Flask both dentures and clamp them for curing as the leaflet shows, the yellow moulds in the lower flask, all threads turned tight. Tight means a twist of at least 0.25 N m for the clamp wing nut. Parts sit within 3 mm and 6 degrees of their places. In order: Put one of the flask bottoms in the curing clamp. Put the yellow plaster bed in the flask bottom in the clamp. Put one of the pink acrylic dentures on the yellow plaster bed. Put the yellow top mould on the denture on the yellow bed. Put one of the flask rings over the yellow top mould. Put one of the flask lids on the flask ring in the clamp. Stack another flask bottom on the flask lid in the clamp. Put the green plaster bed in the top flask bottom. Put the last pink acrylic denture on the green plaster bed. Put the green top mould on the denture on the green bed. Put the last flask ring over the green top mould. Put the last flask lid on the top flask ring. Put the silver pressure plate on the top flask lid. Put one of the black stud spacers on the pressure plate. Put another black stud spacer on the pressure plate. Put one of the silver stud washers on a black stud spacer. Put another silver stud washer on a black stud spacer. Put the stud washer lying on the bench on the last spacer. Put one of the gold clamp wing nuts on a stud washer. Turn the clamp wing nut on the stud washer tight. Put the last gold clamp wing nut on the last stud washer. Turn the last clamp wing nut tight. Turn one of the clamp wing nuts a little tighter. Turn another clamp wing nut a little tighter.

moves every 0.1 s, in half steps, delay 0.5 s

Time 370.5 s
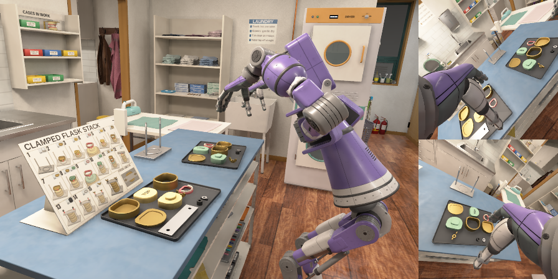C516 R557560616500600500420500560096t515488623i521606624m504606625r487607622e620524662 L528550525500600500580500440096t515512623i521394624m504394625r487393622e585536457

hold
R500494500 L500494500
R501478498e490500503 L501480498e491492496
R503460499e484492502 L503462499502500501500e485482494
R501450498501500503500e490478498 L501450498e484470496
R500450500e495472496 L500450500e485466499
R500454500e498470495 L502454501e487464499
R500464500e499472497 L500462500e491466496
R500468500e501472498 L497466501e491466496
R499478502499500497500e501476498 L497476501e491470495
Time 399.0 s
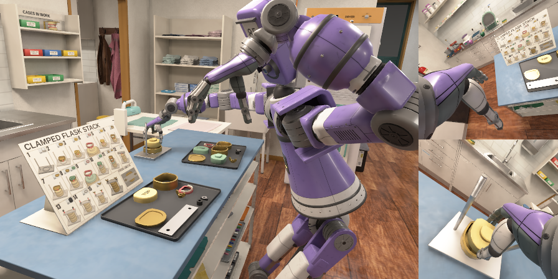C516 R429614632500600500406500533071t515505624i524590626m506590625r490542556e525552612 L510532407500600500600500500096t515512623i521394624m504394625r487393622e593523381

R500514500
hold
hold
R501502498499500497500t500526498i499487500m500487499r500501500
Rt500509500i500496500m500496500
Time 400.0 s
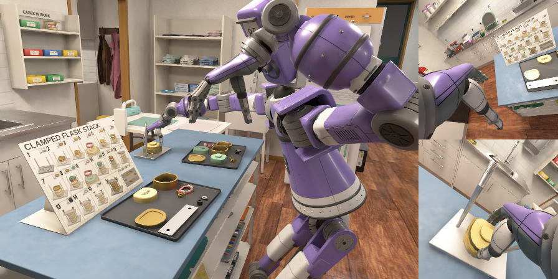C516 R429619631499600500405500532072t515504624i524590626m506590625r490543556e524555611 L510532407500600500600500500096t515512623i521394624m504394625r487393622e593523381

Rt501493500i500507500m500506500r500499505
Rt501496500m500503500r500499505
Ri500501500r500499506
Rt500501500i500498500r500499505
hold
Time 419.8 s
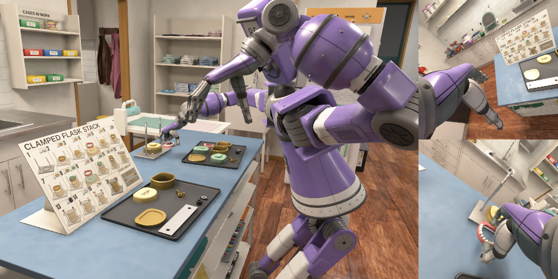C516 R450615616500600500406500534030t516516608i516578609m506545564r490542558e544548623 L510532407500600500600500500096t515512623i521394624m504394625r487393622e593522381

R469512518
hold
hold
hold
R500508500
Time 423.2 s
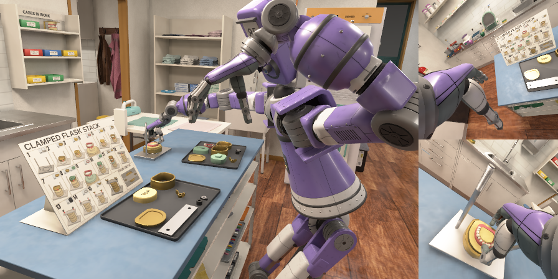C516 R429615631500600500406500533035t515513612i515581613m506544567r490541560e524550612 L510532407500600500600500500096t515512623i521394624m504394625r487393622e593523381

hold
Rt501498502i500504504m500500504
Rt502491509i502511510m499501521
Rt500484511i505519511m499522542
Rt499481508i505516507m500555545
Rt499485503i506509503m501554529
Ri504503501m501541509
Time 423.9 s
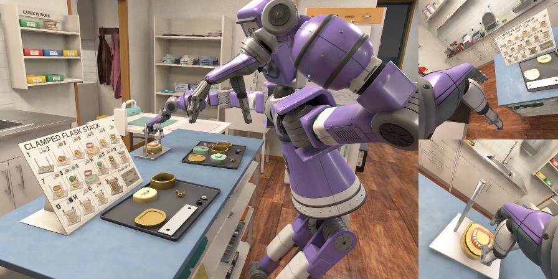C516 R429612631500600500406500533035t515512612i515581613m506544574r490540566e525549612 L510532407500600500600500500096t515512623i521394624m504394625r487393622e593523381

Rt500496500i503503500m501518500
hold
hold
R528498483t500503501i500496501m500498500e528484522
R557498462t500509501i500492501m500492500
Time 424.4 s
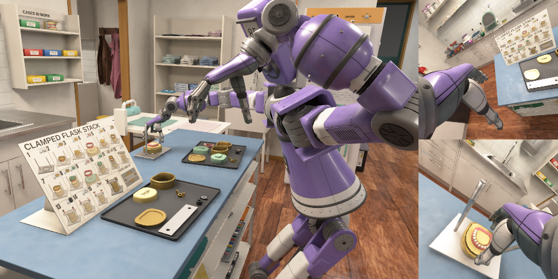C516 R429612631500600500406500533094t515490623i521604625m506594626r490540566e524550612 L510532407500600500600500500096t515512623i521394624m504394625r487393622e593523381

R579496451t500510501m500490500
R586498443t500506501i500495500m500496500
R577496433t500501500i500499500
R565498420t500506501i500496501m500497500
R543500410499502497500t500501500i500499500m500498500
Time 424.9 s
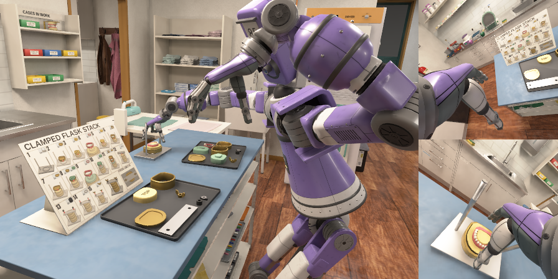C516 R433612629500600500406500533096t515489623i523603625m506605626r490540566e531547616 L510532407500600500600500500096t515512623i521394624m504394625r487393622e593522381

R524500400t500504501i500497500m500498500
R504500396t500512501i500494500m500495500r500500498e464494488
R495502395500502500500t500501500i501500500m500499500r500500501
R492500394t500506500i500498501m500496500r500500499
R491502396t500492499i500504500m500502500r500500501
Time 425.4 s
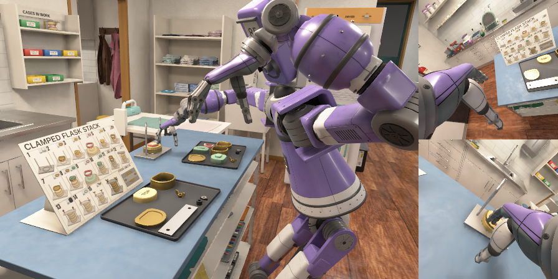C516 R453611610499600501406499533081t515500625i523595626m506597626r490540566e547546623 L510532407500600500600500500096t515512623i521394624m504394625r487393622e593523381

R491502396
R492502394498502499500t500493499i500503499e427494455
R491500396e431496452
R490500398e430502443
R491502396e430504437
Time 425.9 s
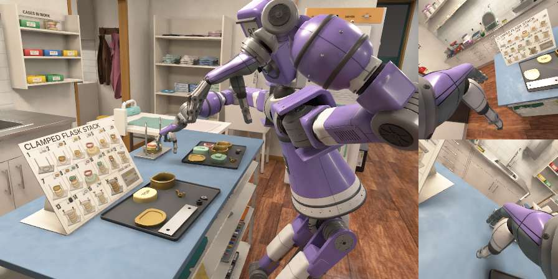C516 R454611582499600501406499535072t515506626i524592626m506593626r490540565e534546618 L510532407500600500600500500096t515512623i521394624m504394625r487393622e592523381

R492502398500502500500e434504432
R492500394e437506424
R491500396e443506420
R491502396500502500500e447508415
R491502396e452508413
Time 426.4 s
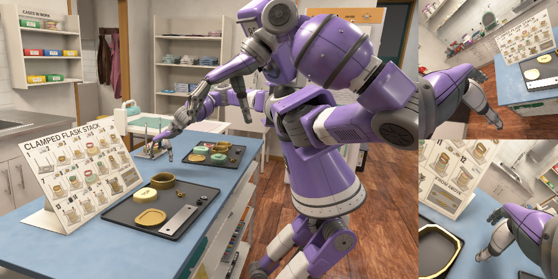C516 R451612553500600500407500536082t515498625i523595625m506595626r490540566e514546604 L510532407500600500600500500096t515512623i521394624m504394625r487393622e592523381

R490502398e460508409
R491508400e467512408
R493524422e479520427
R497540445500500500500e487526444
R497526475
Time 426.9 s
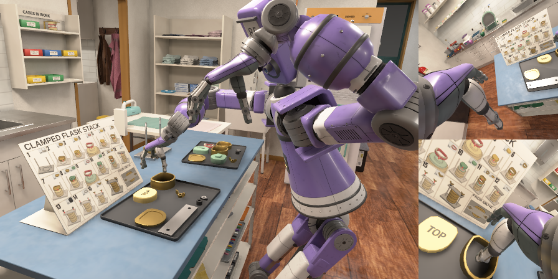C516 R449612524500600500407500538082t515498625i524595625m506595626r490540566e499548581 L510532407500600500600500500096t515512623i521394624m504394625r487393622e592523381

hold
hold
hold
R500520500498502499500
R500538500
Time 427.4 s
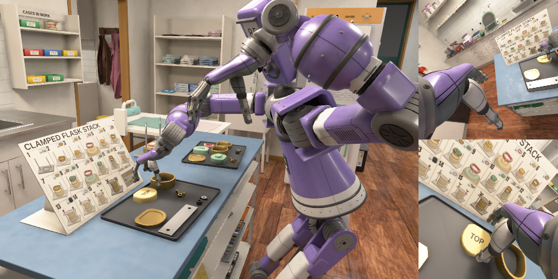C516 R447618503500600501408500538082t515498625i524595625m506595626r490540566e494552563 L510532407500600500600500500096t515512623i521394624m504394625r487393622e593523381

R500540500
R500532500
R500520500
hold
hold
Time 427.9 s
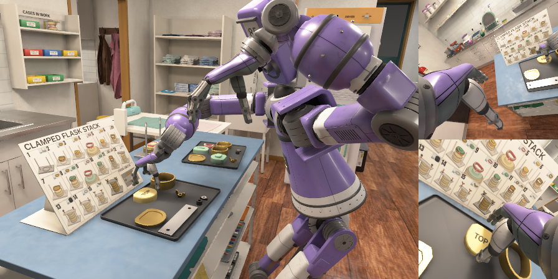C516 R447621503501600500408501539082t515498625i524595625m506595626r490540566e494555563 L510532407500600500600500500096t515512623i521394624m504394625r487393622e593523381

Rt500502500i500497500m500498500
Rt500504500i500495500m500495500
Rt500504500i500495500
Rt500504500i500495500m500495500
Rt499500500i500499500m500500499
Rt500512500i500494500m500495499r500500499
Rt501526499i499489500m500489498r500500497
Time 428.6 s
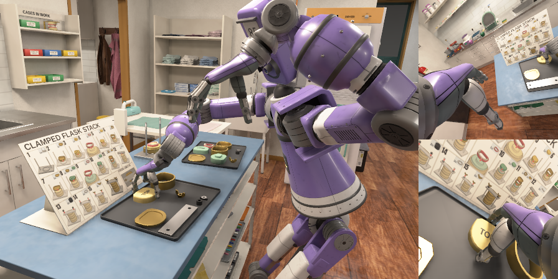C516 R447627503500600500408500539080t515499625i523594625m506594626r490540566e494558562 L510532407500600500600500500096t515512623i521394624m504394625r487393622e593523381

Rt502534497i499484500m500484498
R500494500r500500497
R500468500t502534496i499482499m499482498r500500497
R500442504e498464512
R502438529r500500497e502458533
R506450558e511466560
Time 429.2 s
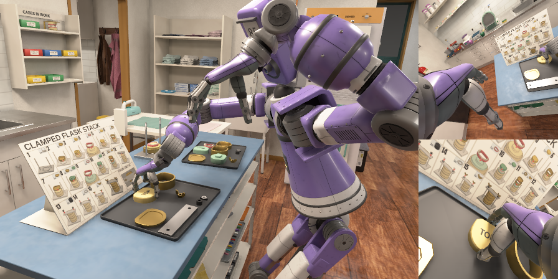C516 R447627503500600500408500539071t515504624i523590625m506590625r490540564e494558562 L510532407500600500600500500096t515512623i521394624m504394625r487393622e593523381

R506470584500498500500r500501497e522478581
R508486597e532486589
R509492604500498500500e540488591
R509494604r500501499e548490587
R508494602e552490582
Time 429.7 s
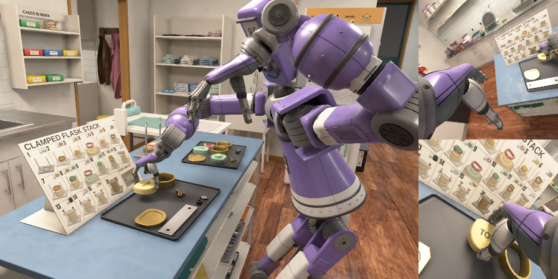C516 R448616507500600500408500539071t515503625i523589625m506589625r490540560e495550570 L510532407500600500600500500096t515512623i521394624m504394625r487393622e592523381

R509494604501498498500e555492575
R510496602r500501499e563494576
R507492604500498500500e566492568
R507492604e567496560
R510494602e569496554
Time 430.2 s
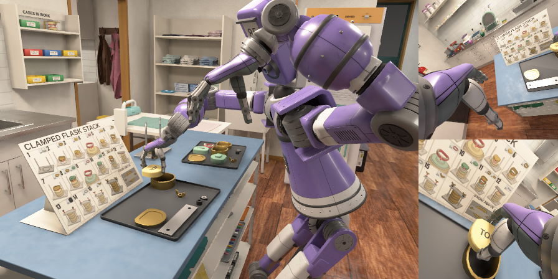C516 R450612534500600499407500537071t515503625i523589625m506589625r490542557e507547594 L510532407500600500600500500096t515512623i521394624m504394625r487393622e593523381

R510494602502498501500e569494548
R510494602e571496544
R508492602500498500500e567496537
R508492602
R506494601
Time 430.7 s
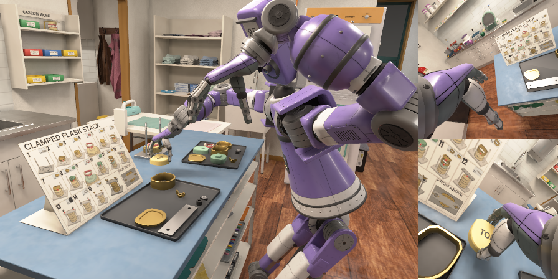C516 R452610563500600500407500536071t515503625i523589625m506589625r490543556e525545612 L510532407500600500600500500096t515512623i521394624m504394625r487393622e593523381

R503496602500498500500
R492494604
R478494601
R458496591
R439498579
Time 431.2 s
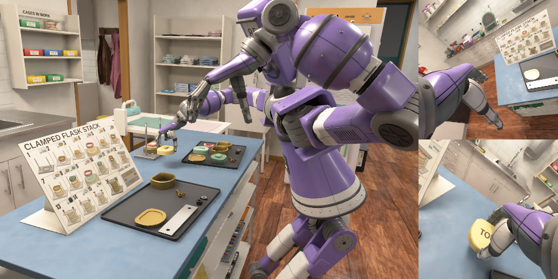C516 R454609591500600500406500534071t515503625i523589625m506589625r490543556e542545622 L510532407500600500600500500096t515512623i521394624m504394625r487393622e592523381

R425500566e435492473
R418502556
R424506546
R442516533
R470510516
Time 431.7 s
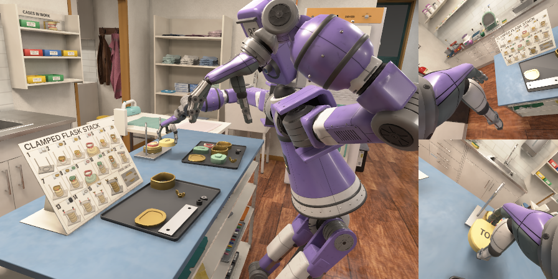C516 R448608618500600499406501533071t515503625i523589625m506589625r490543556e542546622 L510532407500600500600500500096t515512623i521394624m504394625r487393622e592523381

R490502505
R498498499
R499500497502498501500
hold
R501500498500500500500
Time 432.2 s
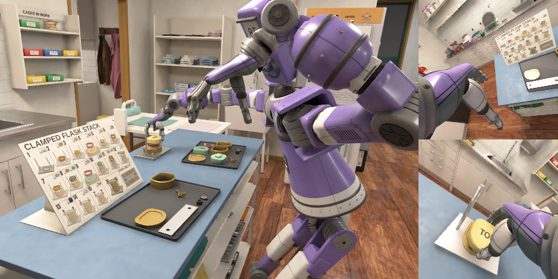C516 R430610631500600499406501533071t515503625i523589625m506589625r490543556e525548612 L510532407500600500600500500096t515512623i521394624m504394625r487393622e592523381

hold
hold
R501508503
R500518504
R499524502497502501500
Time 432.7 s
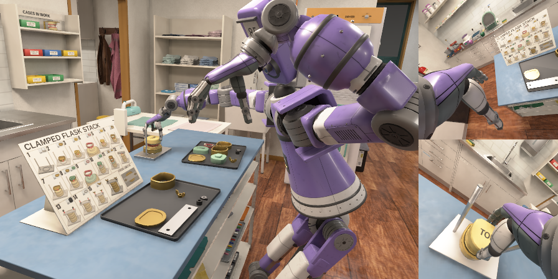C516 R429610631500600500405500533071t515503625i523589625m506589625r490543556e525548612 L510532407500600500600500500096t515512623i521394624m504394625r487393622e592523381

R500522500
R500514500500500500500
hold
hold
hold
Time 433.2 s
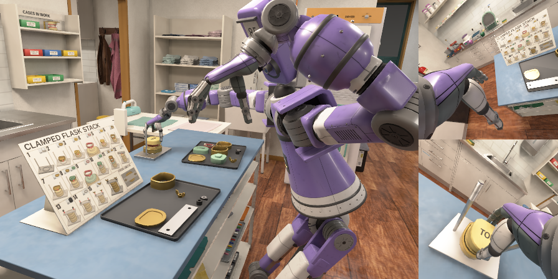C516 R429613632500600500406500533071t515503625i523589625m506589625r490543556e524549612 L510532407500600500600500500096t515512623i521394624m504394625r487393622e592523381

Rt500518499i499491500m500492499
Rt499500500i500500501m500499500
Rt500499500i500501500m500501500
Rt500499500i500502500m500502500
Rt500499500m500502500
Rt500498500i500503500m500503500
Rt500492500i500509500m500508500r500499504
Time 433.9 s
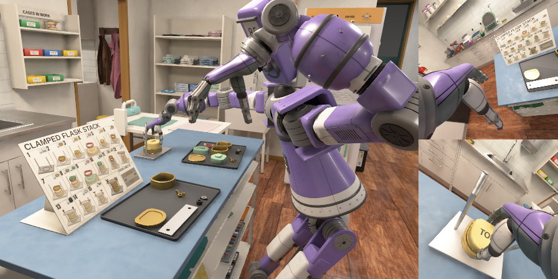C516 R429615632500600499406500533072t515502624i523589625m506590625r490543556e524550611 L510532407500600500600500500096t515512623i521394624m504394625r487393622e592523381

Rt500491500i500510500m500510500r500498506
Rt500494500r500497507
Ri500503500r500499505
Rr500500504
hold
Rr500500502
hold
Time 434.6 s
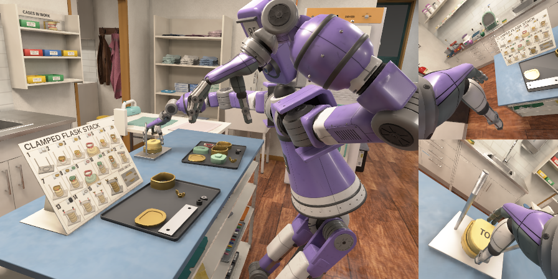C516 R429615632500600499406500533094t515492624i523601625m506600625r490541560e524550611 L510532407500600500600500500096t515512623i521394624m504394625r487393622e592523381

R503484499
R505458498
R525452486
R556472461
R578488447
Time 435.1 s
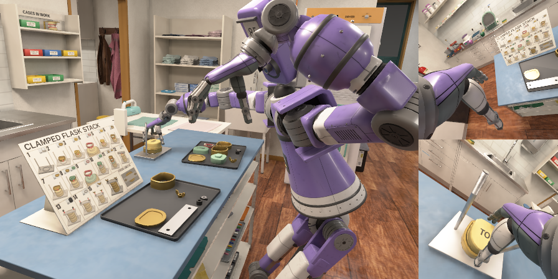C516 R429615632500600499406500533096t515492624i523603625m506602625r490540566e524550611 L510532407500600500600500500096t515512623i521394624m504394625r487393622e592523381

R585494441
R577500433
R567504421
R550506410499502497500
R532508401499504497500e494492500
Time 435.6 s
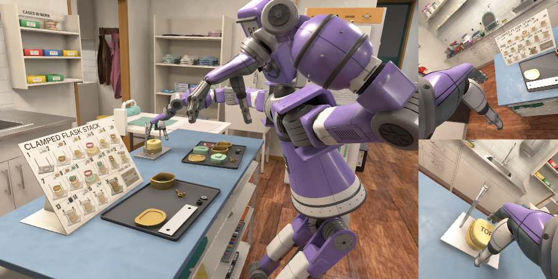C516 R440607625499600500406499534096t515492624i523603625m506602625r490540566e537545620 L510532407500600500600500500096t515512623i521394624m504394625r487393622e592523381

R517512395e471494491
R508510396500504500500e458498486
R504514396
R504514396499504497500
R502512394499504497500
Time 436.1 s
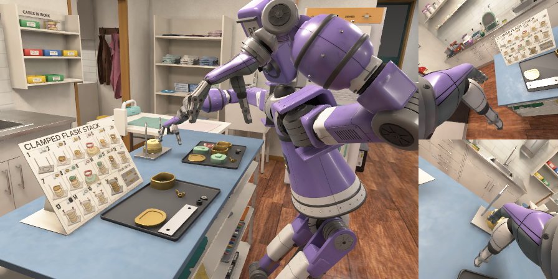C516 R456608602499600500406500535096t515492624i523603625m506602625r490540566e547545624 L510532407500600500600500500096t515512623i521394624m504394625r487393622e592523381

R504512396500504500500
R504512394500504500500e427502455
R504512396e424500443
R504510396500502500500e428506438
R504512396500504500500e429512430
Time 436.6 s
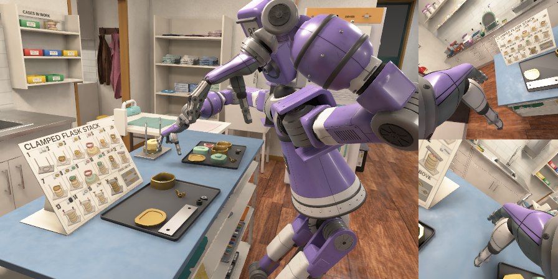C516 R458611574500600500408500539096t515492624i523603625m506602625r490540566e532546617 L510532407500600500600500500096t515512623i521394624m504394625r487393622e592523381

R503516405500504500500e436514428
R503526420
R501522447500502500500
R502510479
hold
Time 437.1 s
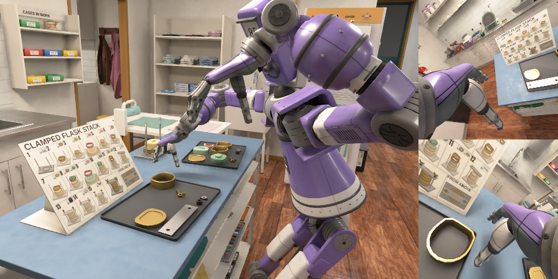C516 R459614545499600500409499542096t515492624i523603625m506602625r490540566e512547601 L510532407500600500600500500096t515512623i521394624m504394625r487393622e592523381

hold
hold
R498516499498500499500
R498528499498502499500
R498528499
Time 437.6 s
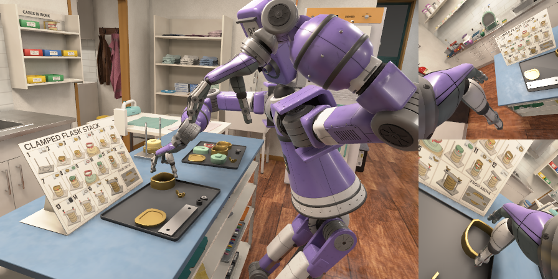C516 R459618533500600500410499543096t515492624i523603625m506602625r490540566e505551591 L510532407500600500600500500096t515512623i521394624m504394625r487393622e592523381

R498522499
R500514500
hold
hold
Rt500503500i500499500m500497500
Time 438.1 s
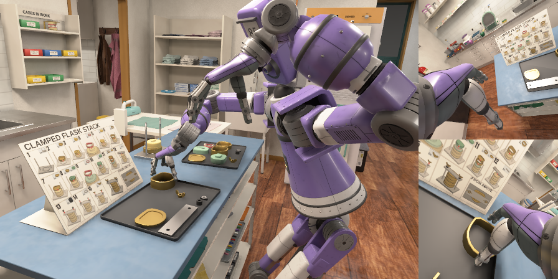C516 R459622532500600500410500544096t515492624i523603625m506602625r490540566e505553591 L510532407500600500600500500096t515512623i521394624m504394625r487393622e592523381

Rt500505500i500497500m500494500
Rt500505500i500496500
Rt500499500i500496500m500494500
Ri500496499m500499500
Ri500496500
Rt500508501i500498500m500497500
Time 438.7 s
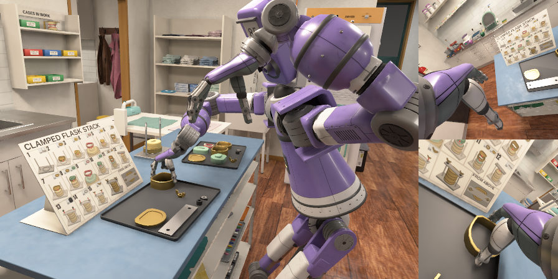C516 R459624532500600500410500544091t515494624i523601626m506599625r490540566e505554591 L510532407500600500600500500096t515512623i521394624m504394625r487393622e592523381

Rt500522502i500493502m500490500r500500498
Rt501533501i499486502m500484499r500500497
Rt501534500i499483502m500482499
Rt501534500i499482502m500481499r500500497
Ri499483501r500500497
hold
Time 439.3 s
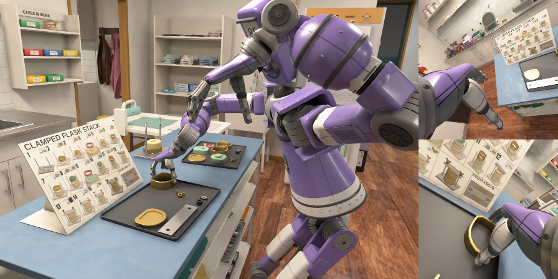C516 R459624533500600499410500544087t515494624i523597625m506597625r490540566e505554591 L510532407500600500600500500096t515512623i521394624m504394625r487393622e592523381

Rr500500497
hold
R500494500
R499466502r500501498e499478502
R498436506e503462510
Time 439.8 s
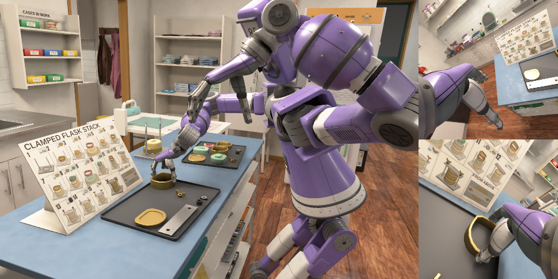C516 R459624532500600500410500544084t515496625i523596626m506596625r490540561e505554591 L510532407500600500600500500096t515512623i521394624m504394625r487393622e592523381

R499432532e519460533
R499444564501498498500r500501498e539468554
R497462591500496500500e559476570
R497480602500494500500e569486572
R497486608500494500500e575494567
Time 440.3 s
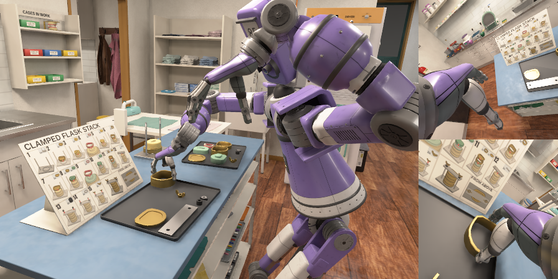C516 R459617533500600500410500544084t515497625i523596626m506596625r490541558e505550592 L510532407500600500600500500096t515512623i521394624m504394625r487393622e592523381

R497484608500496500500e579496563
R498486606502496501500e576494553
R498486606502496501500e571494543
R497486608500496500500e573496539
R498486606500496500500e566498530
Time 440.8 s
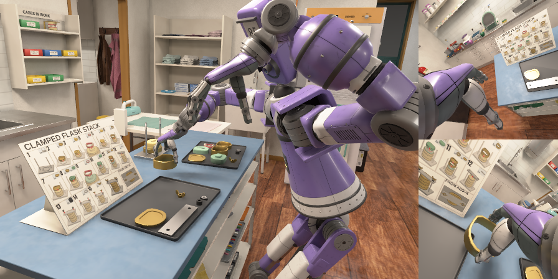C516 R458609557500600500409501541084t515497625i523596626m506596625r490542556e521545610 L510532407500600500600500500096t515512623i521394624m504394625r487393622e592523381

R496486606501496503500
R493484607501496503500
R486490602500496500500
R471488602500496500500
R454490592
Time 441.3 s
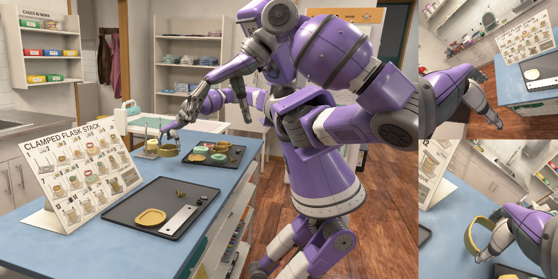C516 R457606587501600500407501537084t515496625i523596626m506596625r490542556e541544621 L510532407500600500600500500096t515512623i521394624m504394625r487393622e592523381

R436492583502498501500
R422494569e428492475
R415498559
R424502546
R442510533
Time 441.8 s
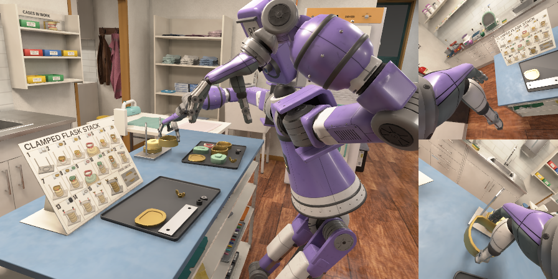C516 R450604615500600499406500533084t515496625i523596626m506596625r490542556e546545623 L510532407500600500600500500096t515512623i521394624m504394625r487393622e592523381

R467508519
R490502505
hold
hold
hold
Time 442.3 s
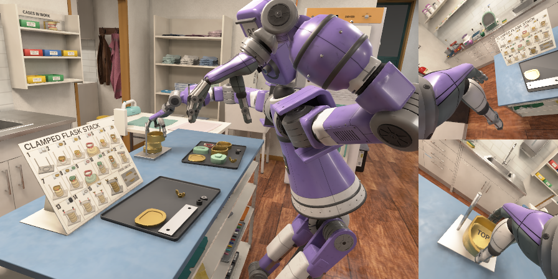C516 R430605631500600500406500533084t515496625i523596626m506596625r490542556e527545614 L510532407500600500600500500096t515512623i521394624m504394625r487393622e592523381

hold
R498506499
R498516499499500502500
R501522498
R500522500
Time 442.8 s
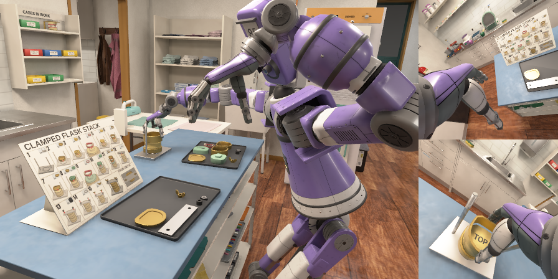C516 R429606631500600500406500533084t515496625i523596626m506596625r490542556e525546613 L510532407500600500600500500096t515512623i521394624m504394625r487393622e592523381

R500524500
R501522498
R501512498
hold
hold
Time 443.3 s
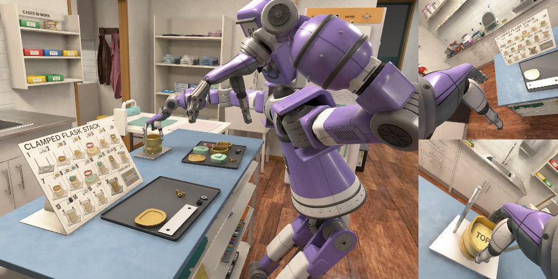C516 R429611632499600500406499533084t515496625i523596626m506596625r490542556e525548612 L510532407500600500600500500096t515512623i521394624m504394625r487393622e592523381

hold
R500502500t500517502i500492501m500491500
Rt499500500i500499500m500499500
Rt500499500i500501500m500501500
Rt500499500i500502500m500502500
Rt500499500i500502500m500502500
Rt500499500i500502500m500503500
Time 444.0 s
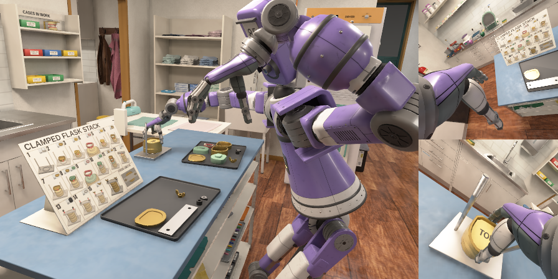C516 R429614631499600500406499533085t515496625i523596626m506596625r490542556e524550612 L510532407500600500600500500096t515512623i521394624m504394625r487393622e592523381

Rt501498500i500503500m500503500
hold
Ri500502500m500503500r500499503
Rr500499505
Ri500501500r500498506
R500498500r500499506
R502482501t499500500r500499505
R503456499
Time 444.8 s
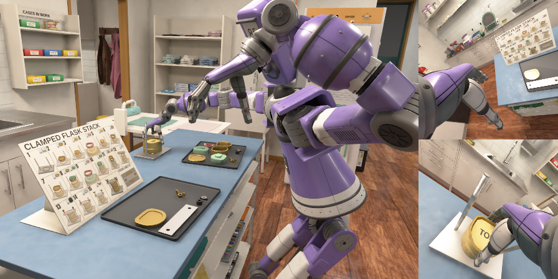C516 R429614631499600500406499533095t515491624i524601625m506601625r490542556e524550612 L510532407500600500600500500096t515512623i521394624m504394625r487393622e592523381

R520450486r500500502
R552466466e558472538
R574486452e576476542
R584494444e582490538
R580498437
